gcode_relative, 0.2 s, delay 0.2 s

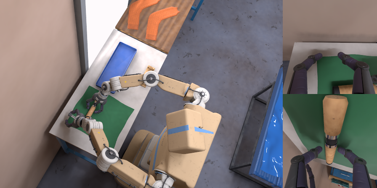R 576 -13 25, 20 50 -84, -97 -2 -24, 40, tips 0 -28 146, 0 28 147. L 665 106 62, 67 -10 -74, 1 -99 14, 40, tips 0 29 146, 0 -28 147. Base. Camera 282 463 1771, 3 -39 -92, -89 -44 15

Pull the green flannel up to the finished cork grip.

T1 G91 G1 X4.5 Y-9.6 Z16.6 A-3.6 B-3.2 C4.1 S40.1
T2 G91 G1 X-1.9 Y1.2 Z-5.6 A0.4 B-0.2 C0.5 S40.2
